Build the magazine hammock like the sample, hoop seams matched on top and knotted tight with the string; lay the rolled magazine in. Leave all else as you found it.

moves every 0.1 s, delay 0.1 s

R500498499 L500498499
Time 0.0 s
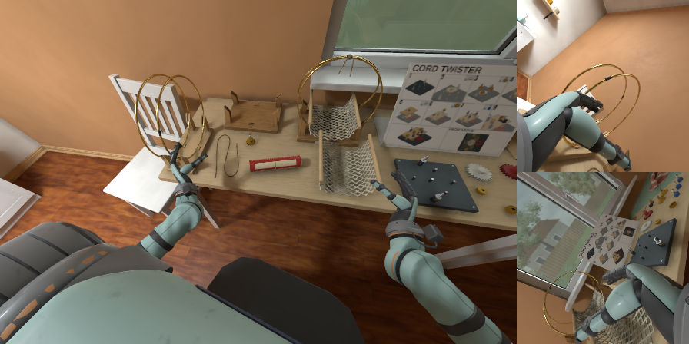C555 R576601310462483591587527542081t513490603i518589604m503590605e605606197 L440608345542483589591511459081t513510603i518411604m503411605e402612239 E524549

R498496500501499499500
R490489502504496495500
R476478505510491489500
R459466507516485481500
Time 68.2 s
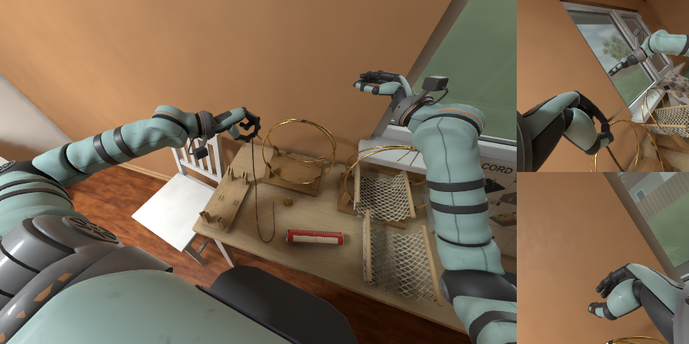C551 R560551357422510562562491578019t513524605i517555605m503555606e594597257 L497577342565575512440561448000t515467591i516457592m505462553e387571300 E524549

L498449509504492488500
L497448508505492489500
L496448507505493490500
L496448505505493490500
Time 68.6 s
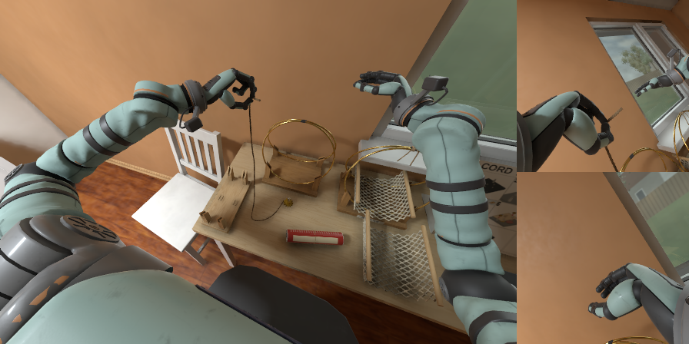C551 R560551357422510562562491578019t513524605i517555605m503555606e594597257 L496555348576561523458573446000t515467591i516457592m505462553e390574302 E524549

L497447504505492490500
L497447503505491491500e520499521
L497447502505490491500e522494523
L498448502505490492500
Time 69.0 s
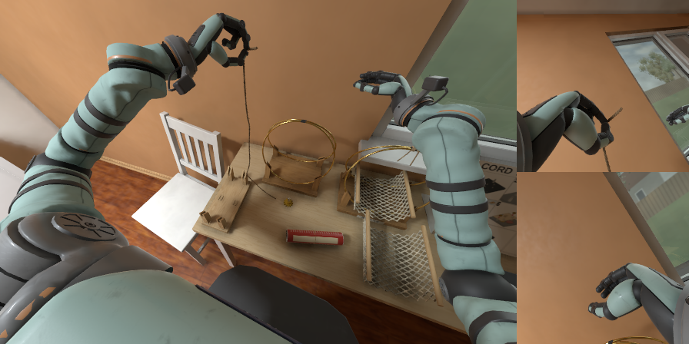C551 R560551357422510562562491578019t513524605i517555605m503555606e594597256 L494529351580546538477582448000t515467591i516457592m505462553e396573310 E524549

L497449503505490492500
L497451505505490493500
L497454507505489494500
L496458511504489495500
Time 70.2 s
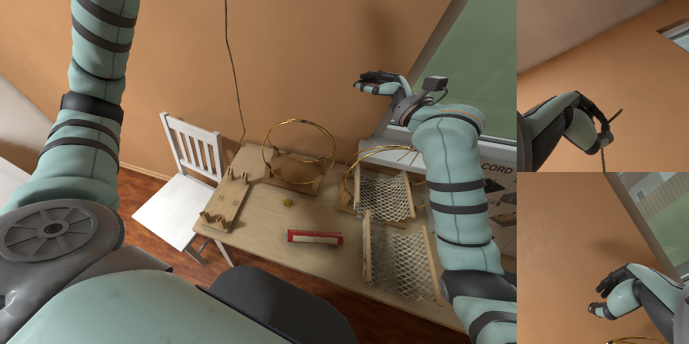C551 R560551357422510562562491578019t513524605i517555605m503555606e594597256 L488481373563522575515591460000t515467591i516457592m505462553e418550329 E524549

L501493539501493498500
L503496540501495498500
L505498540500495499500e520495506
L508499538499495499500e520493505
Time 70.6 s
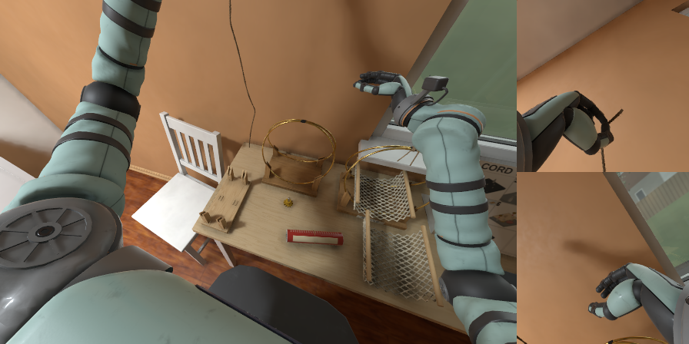C551 R560551357422510562562491578019t513524605i517555605m503555606e594597256 L488478391555520581521591463000t515467591i516457592m505462553e427549332 E524549

L511500535499496499500
L514500531499497499500
L517499527498497499500
L521500523497498499500
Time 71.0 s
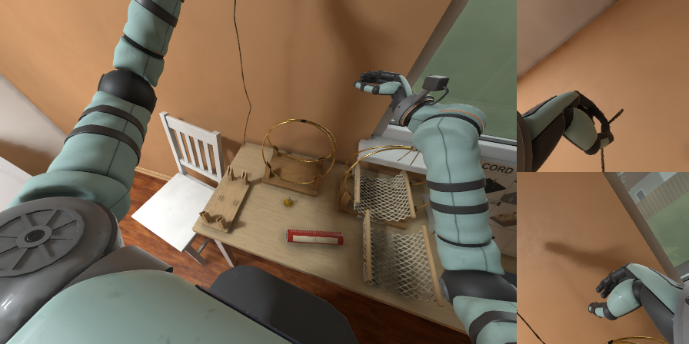C551 R560551357422510562562491578019t513524605i517555605m503555606e594597256 L493478410550521584525590463000t515467591i516457592m505462553e437545334 E524549

L524500519497499499500
L526500514497499499500
L528500510497499499500
L529499506497500499500
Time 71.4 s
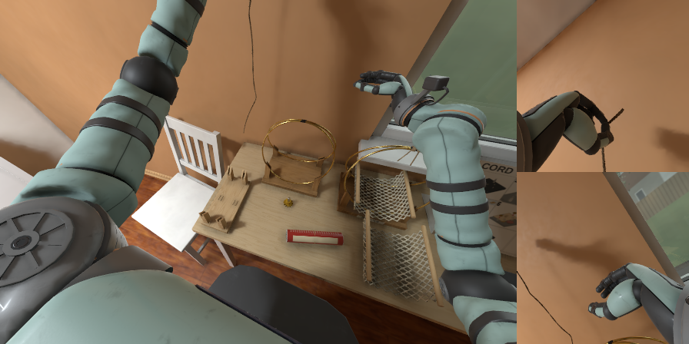C551 R560551357422510562562491578019t513524605i517555605m503555606e594597256 L503479419548524584527587460000t515467591i516457592m505462553e450540335 E524549

L530499503497501499500
L532499498498501499500
L533499494498502499500
L533500491498502499500
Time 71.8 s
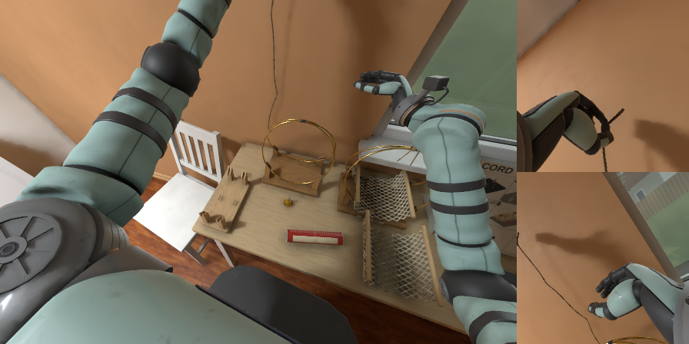C551 R560551357422510562562491578019t513524605i517555605m503555606e594597256 L516479421549527583528585456000t515467591i516457592m505462553e462535333 E524549

L532499488498503499500
L529499485498504498500e516495494
L526499483499504498500e512497496
L522498482499505497500
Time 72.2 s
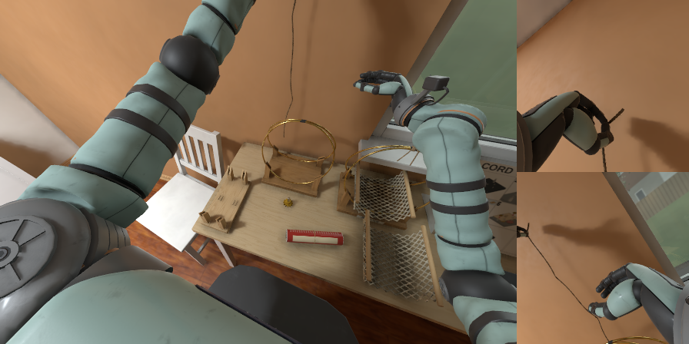C551 R560551357422510562562491578019t513524605i517555605m503555606e593597256 L531480417553529580527583452000t515467591i516457592m505462553e471532330 E524549

L519498480499506496500
L514498479500506496500
L511499478500506496500
L508498478500506496500
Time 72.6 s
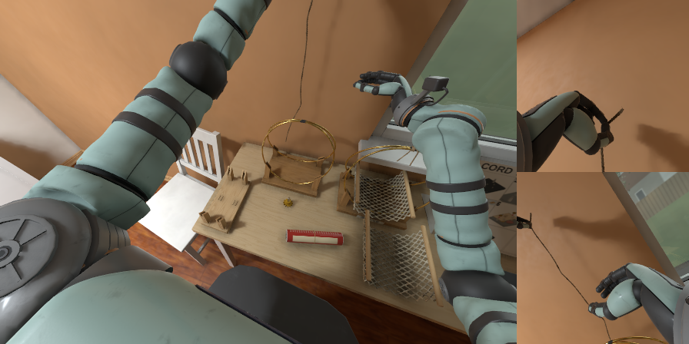C551 R560551357422510562562491578019t513524605i517555605m503555606e593597256 L539479410560527575528581449000t515467591i516457592m505462553e474535330 E524549

L505498478500506496500
L501497478500506496500
R499498500 L499497480499506497500
R495498507 L497497481499505497500
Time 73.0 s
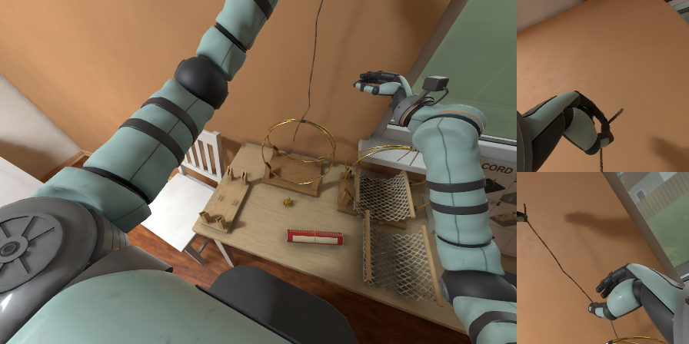C551 R560551357422510562562491578019t513524605i517555605m503555606e593597256 L543479400569523569528579446000t515467591i516457592m505462553e473540331 E524549

R491498515 L495497482500505497500
R489498519 L493497484500505498500e491507503
R489498520 L491498487499504498500e490505503
R489498520 L491497488499503498500
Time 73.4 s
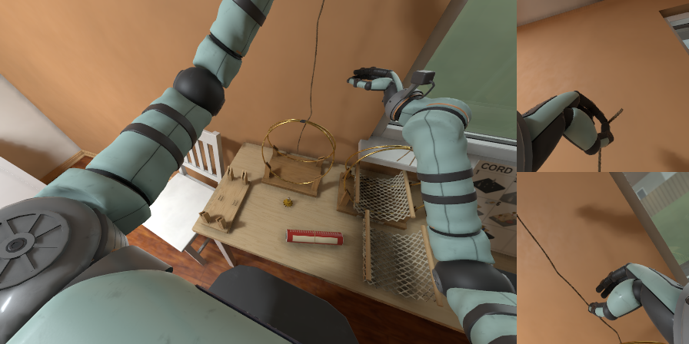C551 R557551363422510562561491578019t513524605i517555605m503555606e590595261 L541478392575520563527578443000t515467591i516457592m505462553e470544332 E524549

R489498519 L492497489500503498500
R490497519 L494498490500503499500
R490497519 L495498492500502499500
R490498518e495486513 L497498494
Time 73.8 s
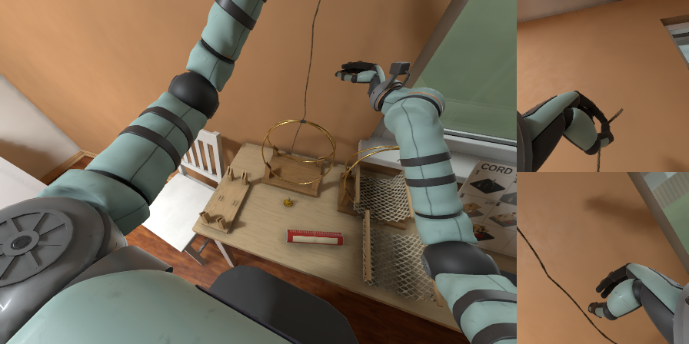C551 R553551371422510562561491578019t513524605i517555605m503555606e586591267 L539478388578519560526577442000t515467591i516457592m505462553e467547333 E524549

R492498515e500485510 L498498495500501500500
R496498507e501490506
hold
hold
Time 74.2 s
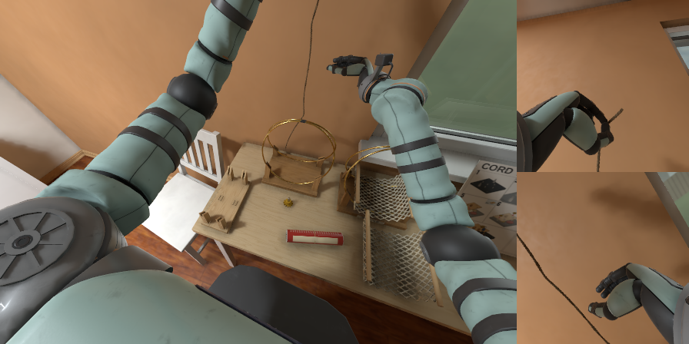C551 R549551379422510562561491578019t513524605i517555605m503555606e585586271 L537478386579519558526576441000t515467591i516457592m505462553e466547333 E524549

hold
hold
hold
hold
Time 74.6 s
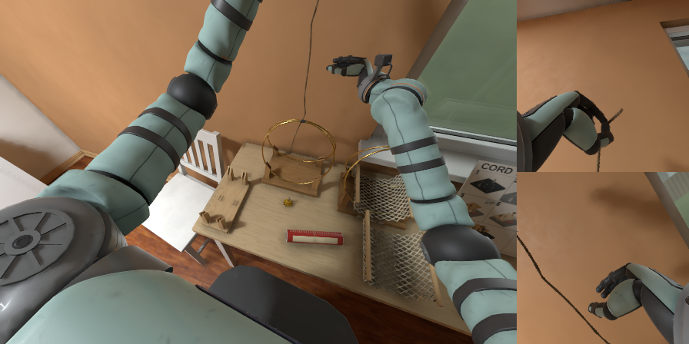C551 R549551379422510562562491578019t513524605i517555605m503555606e585586271 L537478386579519558525577441000t515467591i516457592m505462553e466547333 E524549

hold
hold
hold
R500498499
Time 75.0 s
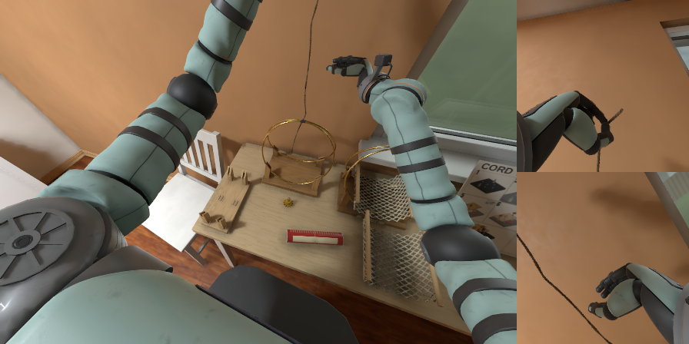C551 R549551379422510562562491578019t513524605i517555605m503555606e585586271 L537478386579519558525576441000t515467591i516457592m505462553e466547333 E524549

hold
hold
hold
hold
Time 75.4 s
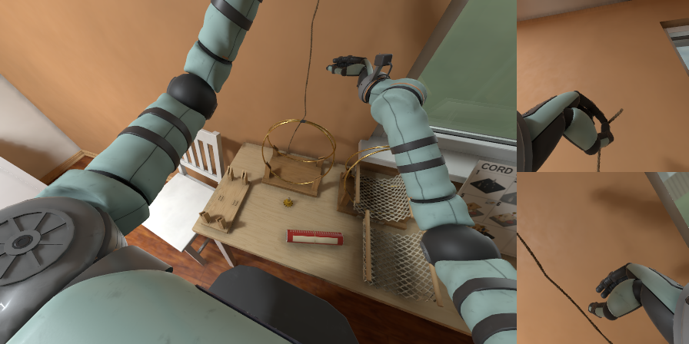C551 R549551379422510562562491578019t513524605i517555605m503555606e585586271 L537478386579519558525576441000t515467591i516457592m505462553e466547333 E524549

hold
hold
hold
hold
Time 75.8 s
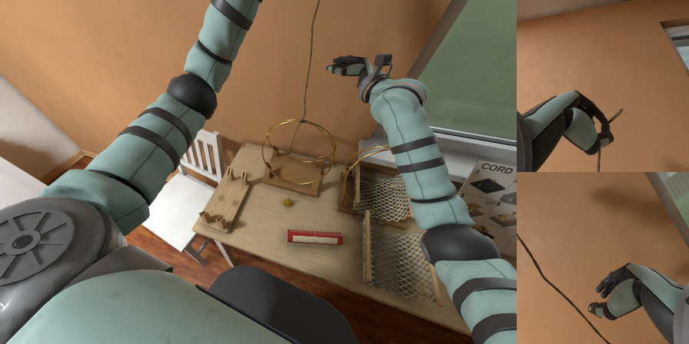C551 R549551379422510562562491578019t513524605i517555605m503555606e585586271 L537478386579519558525576441000t515467591i516457592m505462553e466547333 E524549

hold
hold
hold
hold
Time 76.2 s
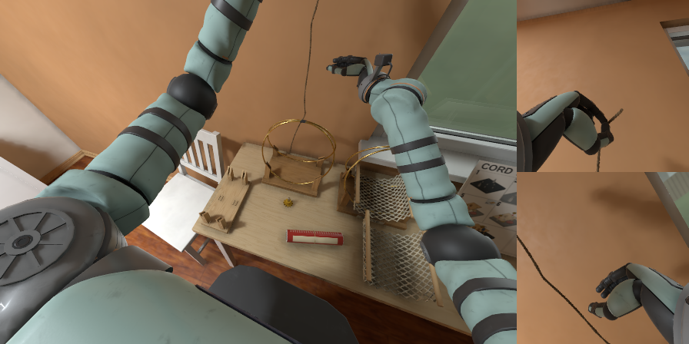C551 R549551379422510562562491578019t513524605i517555605m503555606e585586271 L537478386579519558525576441000t515467591i516457592m505462553e466547333 E524549

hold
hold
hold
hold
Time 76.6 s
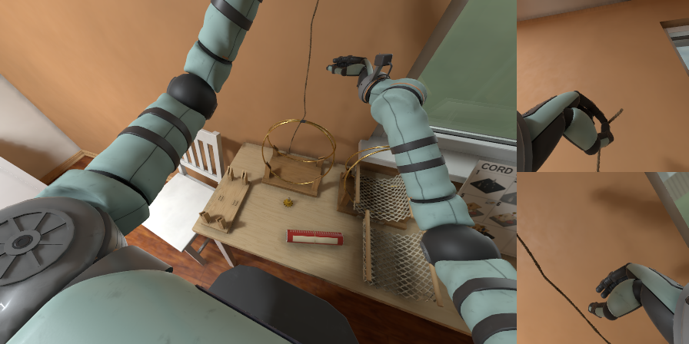C551 R549551379422510562562491578019t513524605i517555605m503555606e585586271 L537478386579519558525576441000t515467591i516457592m505462553e466547333 E524549

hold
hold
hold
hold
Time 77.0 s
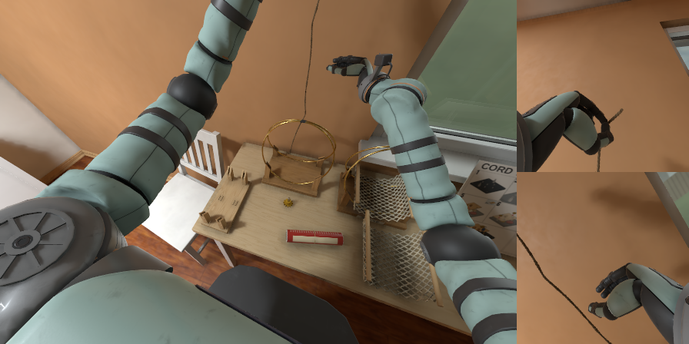C551 R549551379422510562562491578019t513524605i517555605m503555606e585586271 L537478386579519558525576441000t515467591i516457592m505462553e466547333 E524549

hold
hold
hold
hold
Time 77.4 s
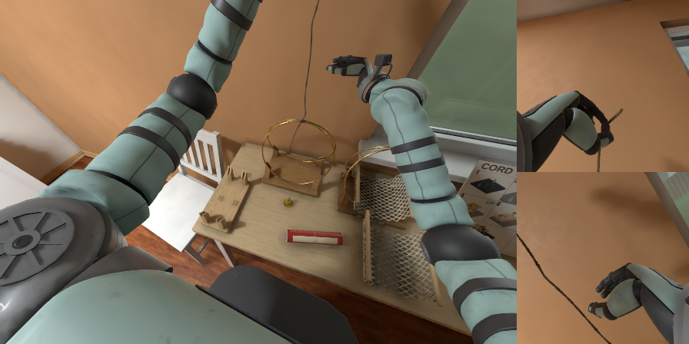C551 R549551379422510562562491578019t513524605i517555605m503555606e585586271 L537478386579519558525576441000t515467591i516457592m505462553e466547333 E524549

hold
R500501498e497504501 L500501499e505506499
R500508499e493514502 L500508499e514517498
R500517500e491524504 L501516500e520529498
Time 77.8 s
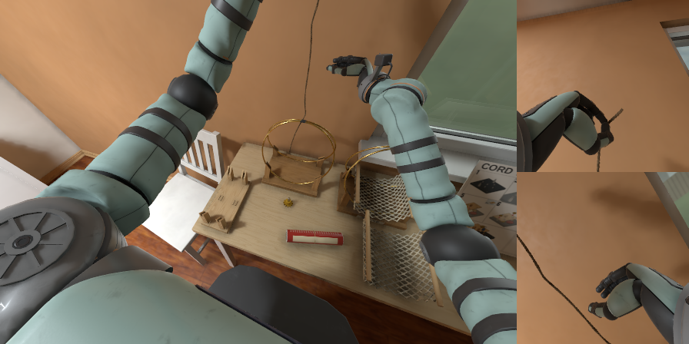C551 R549551379422510562562491578019t513524605i517555605m503555606e584586271 L537478386579519558526576441000t515467591i516457592m505462553e467548333 E524549

R501523500e491530504 L501523501e522535498
R501527500e491532503 L501527501e521538497
R500522499500500500500e493529503 L501523499e517532498
R499517498e495526505 L500517498e514525500
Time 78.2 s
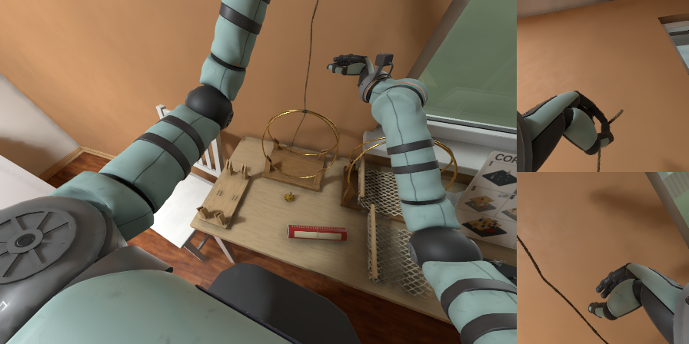C552 R548553377422510562561492578019t513524605i517555605m503555606e579590269 L536480385579519558525576441000t515467591i516457592m505462553e474554329 E524549

R499518498e495526505 L499517497e514525500
R499518498e495526505 L499518497e514526500
R499516498e495525505 L499516497e515524500
R499514498e495525506 L499514497e516522499
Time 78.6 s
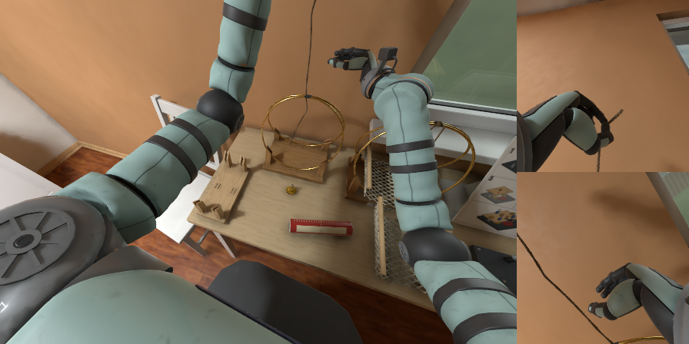C554 R546552373422510562561492579019t513524605i517555605m503555606e575592267 L534479381579519558525576441000t515467591i516457592m505462553e479556325 E524549

R499509497e495523508 L499509496e517517499
R499501497501500500500e494513506 L499502496e515509498
L499497496e508502497
hold
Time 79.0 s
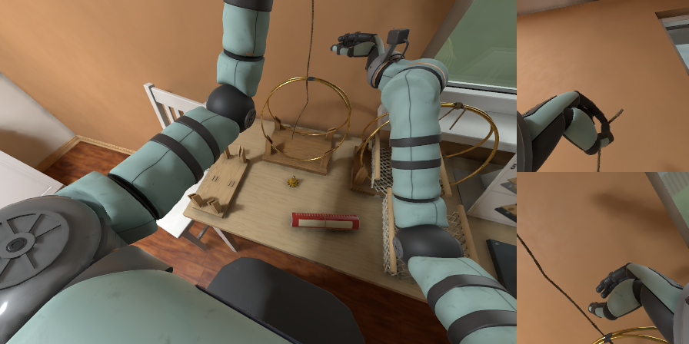C556 R544549369422510562561492579019t513524605i517555605m503555606e571593266 L532475377579519558525576441000t515467591i516457592m505462553e484554321 E524549

L499499497
hold
hold
hold
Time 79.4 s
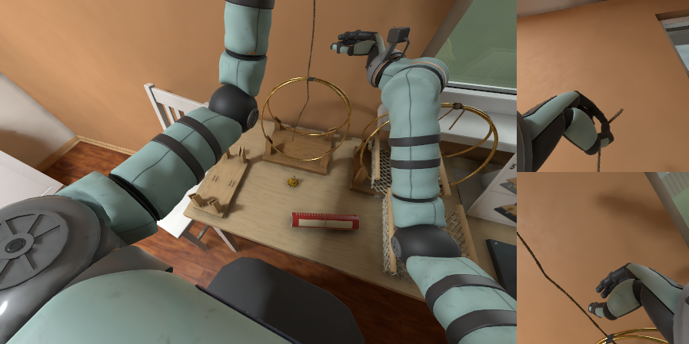C556 R544548369422510562561491579019t513524605i517555605m503555606e571593266 L532474376579519559526577441000t515467591i516457592m505462553e485554321 E524549

hold
R500498498
hold
hold
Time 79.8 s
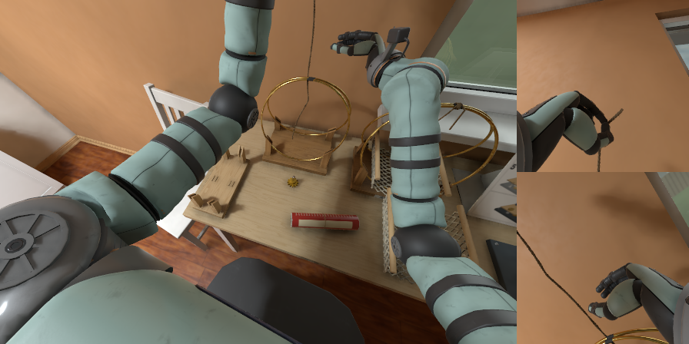C556 R544548369422510562561491579019t513524605i517555605m503555606e570593266 L532475376579519559526576441000t515467591i516457592m505462553e485554320 E524549

hold
hold
hold
hold
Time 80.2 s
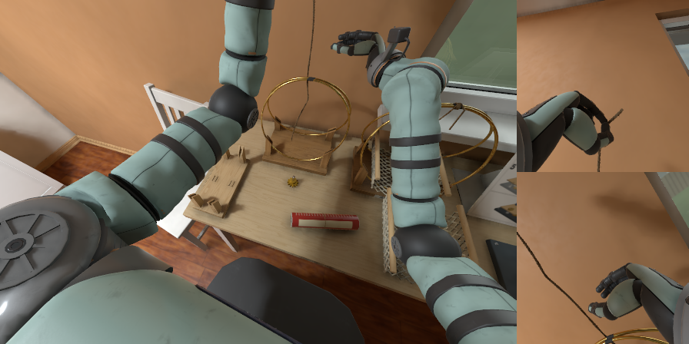C556 R544548369422510562561491579019t513524605i517555605m503555606e571593266 L532475376579519559526576441000t515467591i516457592m505462553e485554320 E524549

hold
hold
hold
hold
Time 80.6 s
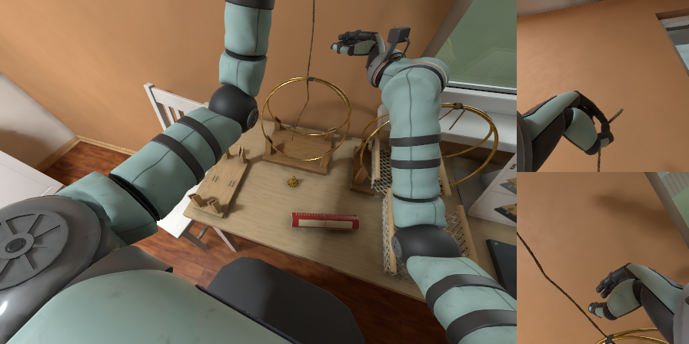C556 R544548369422510562561491579019t513524605i517555605m503555606e571593266 L532475376579519559526576441000t515467591i516457592m505462553e485554320 E524549

hold
hold
hold
hold
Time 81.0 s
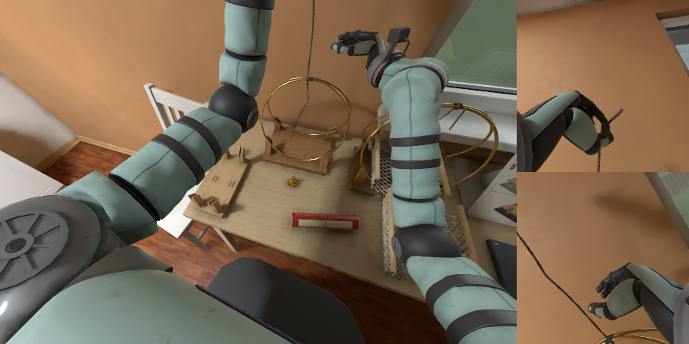C556 R544548369422510562561491579019t513524605i517555605m503555606e571593266 L532475376579519559526576441000t515467591i516457592m505462553e485554320 E524549

hold
hold
R489500508e502492505
R479502517e503485510
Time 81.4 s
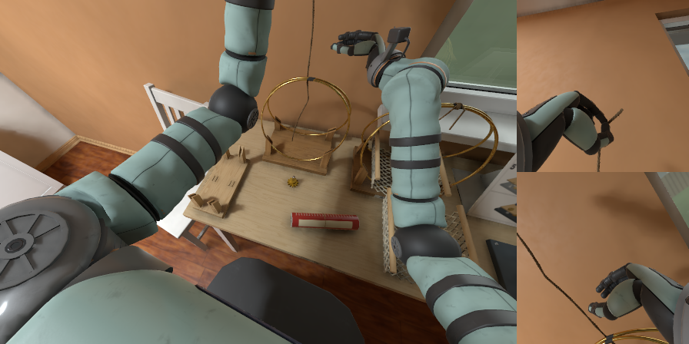C556 R544548369422510562561491579019t513524605i517555605m503555606e571593266 L532475376579519559526576441000t515467591i516457592m505462553e485554320 E524549

R477503519e503482511
R478502517e502481512
R480501514e500482511
R484500511e499485509
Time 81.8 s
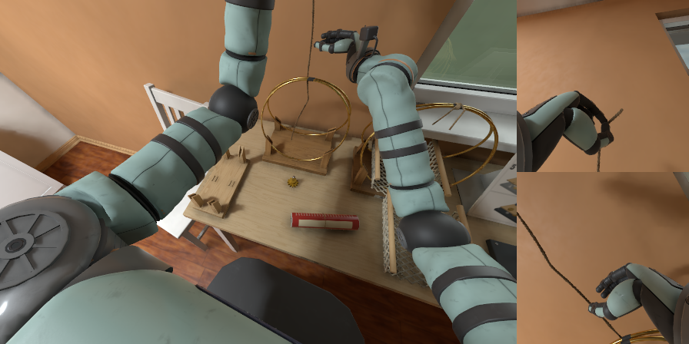C556 R535549377422510562561491579019t513524605i517555605m503555606e571586270 L532475376579519559526576441000t515467591i516457592m505462553e485554320 E524549

R491499505
hold
hold
Rt500504500i500498501m500497500
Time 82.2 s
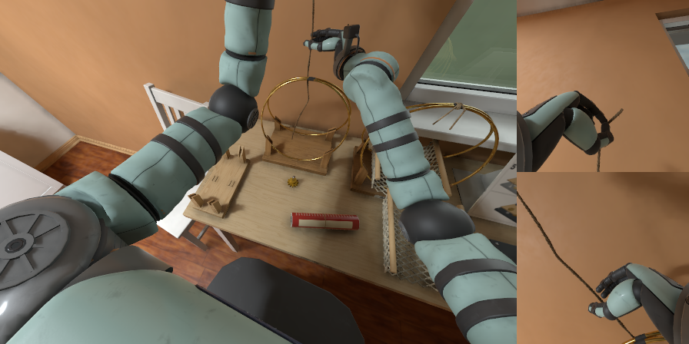C556 R531550380422510562561491578019t513524605i517555605m503555606e571582272 L532475376579519559526576441000t515467591i516457592m505462553e485554320 E524549

Rt500506500i500496501m500494500
Rt500506500i500495500
Rt500506500i500493500m500494500
Rt500506499i500493499m500494499
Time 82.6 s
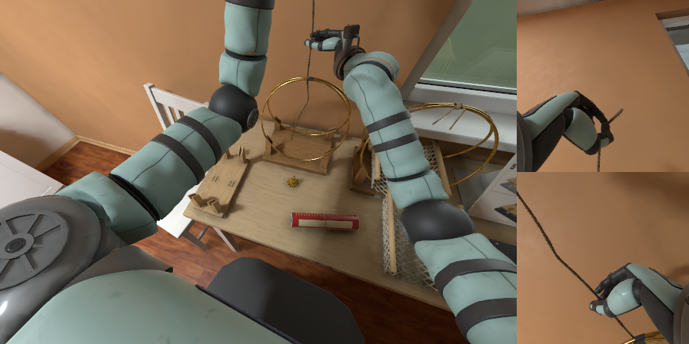C556 R531550380422510562561491579011t513528605i517552606m503551606e571582272 L532475376579519559526576441000t515467591i516457592m505462553e485554320 E524549

R500498499t500506500i500494500m500494500
Rt500506500i500493500m500494500
Ri500494499m500495500
Rt500506500i500494499m500494500
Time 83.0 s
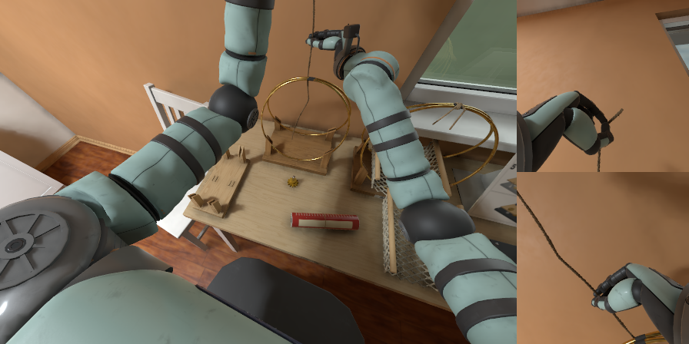C556 R531550380422510562561491579000t513534605i518545606m503544606e571582272 L532475376579519559526576441000t515467591i516457592m505462553e485554320 E524549

Rt500506499i500494498
Rt500507498i500496499m501498499
Rt501513496i499492497m501496498
Rt501513496i499492497m501496498
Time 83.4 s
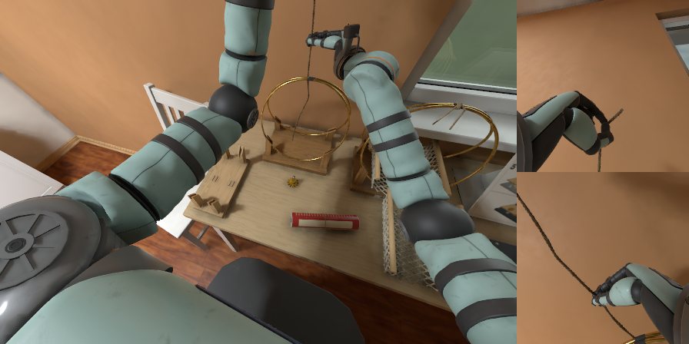C556 R531550380422510562561491579000t513536606i518543606m503540606e571582272 L532475376579519559526576441000t515467591i516457592m505462553e485554320 E524549

hold
hold
hold
hold
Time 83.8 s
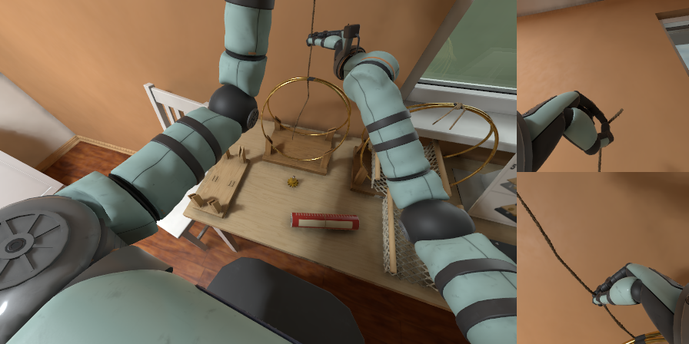C556 R531550380422510562561491579000t513537605i519543606m504539606e571582272 L532475376579519559526576441000t515467591i516457592m505462553e485554320 E524549

hold
hold
hold
hold
